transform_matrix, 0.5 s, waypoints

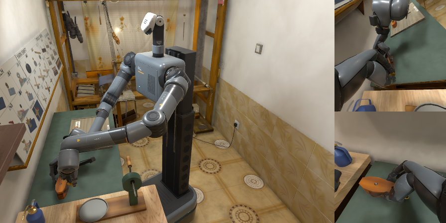R 669 33 46, 16 51 -84, 89 -44 -9, 21, tips 17 17 124, 25 64 125, 6 45 64, -14 43 56. L 638 162 110, 0 1 -100, -3 100 1, 7, tips 16 -32 123, 24 -53 124, 6 -57 125, -14 -43 57. Base. Camera 770 1007 872, -55 -69 -47, -79 61 2
right matrix: 0.417 0.894 0.164 0.669 0.737 -0.438 0.515 0.033 0.532 -0.094 -0.841 0.046; gripper: 0.021; thumb: 0.017 0.017 0.124; index: 0.025 0.064 0.125; middle: 0.006 0.045 0.064; ring: -0.014 0.043 0.056
left matrix: -0.999 -0.034 -0.003 0.638 -0.034 0.999 0.010 0.162 0.002 0.010 -1.000 0.110; gripper: 0.007; thumb: 0.016 -0.032 0.123; index: 0.024 -0.053 0.124; middle: 0.006 -0.057 0.125; ring: -0.014 -0.043 0.057
base: 0.000 0.000 0.000

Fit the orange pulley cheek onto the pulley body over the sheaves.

right matrix: 0.427 0.888 0.169 0.669 0.734 -0.449 0.509 0.033 0.528 -0.093 -0.844 0.032; gripper: 0.006; thumb: 0.021 0.038 0.119; index: 0.023 0.044 0.118; ring: -0.013 0.042 0.056
left matrix: -0.999 -0.034 -0.003 0.639 -0.034 0.999 0.010 0.163 0.002 0.010 -1.000 0.110; gripper: 0.000; thumb: 0.016 -0.045 0.119; index: 0.024 -0.051 0.123; middle: 0.006 -0.045 0.119; ring: -0.013 -0.043 0.057
base: 0.000 0.000 0.001
